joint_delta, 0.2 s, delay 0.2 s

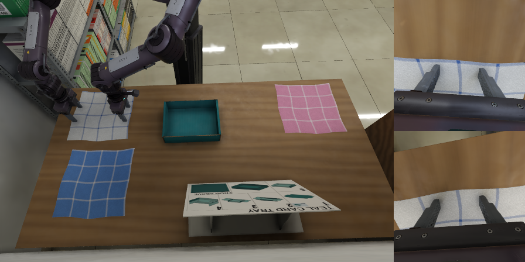R joints 62 20 -94 41 -61 -7 -6, 560 -214 15, 0 0 -100, -89 -45 0, 71. L joints 61 5 -103 61 -62 -19 82, 441 -6 13, 0 0 -100, 89 46 0, 70. Torso joints 878. Base. Camera 748 585 871, -40 -25 -88, -50 87 -2

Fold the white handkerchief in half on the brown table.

R500499500498499501499494 L498498498493503502496493 B500500500
